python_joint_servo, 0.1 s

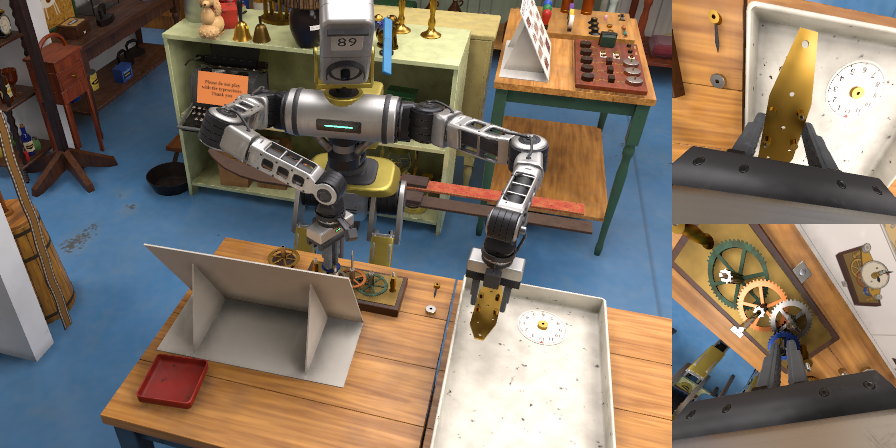R joints 108 5 -110 90 -71 72 21, 408 38 74, 0 0 -100, 85 -53 0, 10. L joints 100 58 -100 75 96 -90 6, 503 405 93, 0 -1 -100, 17 99 -1, 52. Torso joints 303. Base. Camera 1556 278 1049, -79 -16 -59, -19 98 0
right.servo_j([1.887, 0.089, -1.923, 1.569, -1.238, 1.264, 0.365])
right.gripper.move(0.010)
left.servo_j([1.741, 1.018, -1.749, 1.302, 1.672, -1.564, 0.103])
left.gripper.move(0.052)
torso.move(0.303)
base.move(0.000, 0.000, 0.000)

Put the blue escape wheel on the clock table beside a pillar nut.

right.servo_j([1.888, 0.090, -1.923, 1.572, -1.238, 1.264, 0.366])
right.gripper.move(0.000)
left.servo_j([1.688, 1.020, -1.787, 1.275, 1.658, -1.476, 0.143])
left.gripper.move(0.042)
